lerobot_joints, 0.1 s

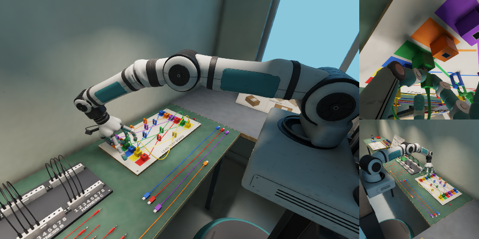R joints -14 82 39 -15 80 129, 692 91 807, -28 -34 -90, -27 -87 41, 41, tips 0 2 139, 111 -36 130, 5 25 150, -33 46 147, -112 -36 129. Torso joints 735. Base. Camera 162 532 1367, 41 -74 -54, -85 -52 7
{"j1.pos": -14.0, "j2.pos": 82.4, "j3.pos": 38.7, "j4.pos": -15.3, "j5.pos": 80.4, "j6.pos": 128.7, "grip.pos": 26, "thumb_x.pos": 0.0, "thumb_y.pos": 2.1, "thumb_z.pos": 139.0, "index_x.pos": 110.7, "index_y.pos": -36.4, "index_z.pos": 129.8, "middle_x.pos": 5.1, "middle_y.pos": 25.3, "middle_z.pos": 150.4, "ring_x.pos": -33.5, "ring_y.pos": 46.1, "ring_z.pos": 146.6, "little_x.pos": -112.1, "little_y.pos": -36.2, "little_z.pos": 128.9, "t1.pos": 735.2, "forward.pos": 0.0, "left.pos": 0.0, "turn_left.pos": 0.0}

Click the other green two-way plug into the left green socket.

{"j1.pos": -13.9, "j2.pos": 82.7, "j3.pos": 38.8, "j4.pos": -15.3, "j5.pos": 80.0, "j6.pos": 128.7, "grip.pos": 16, "thumb_x.pos": 0.0, "thumb_y.pos": 8.2, "thumb_z.pos": 134.8, "index_x.pos": 111.3, "index_y.pos": -36.7, "index_z.pos": 129.1, "middle_x.pos": -0.5, "middle_y.pos": 1.4, "middle_z.pos": 140.2, "ring_x.pos": -32.8, "ring_y.pos": 45.4, "ring_z.pos": 147.0, "little_x.pos": -117.2, "little_y.pos": -37.8, "little_z.pos": 123.7, "t1.pos": 735.0, "forward.pos": 0.0, "left.pos": 0.0, "turn_left.pos": 0.0}
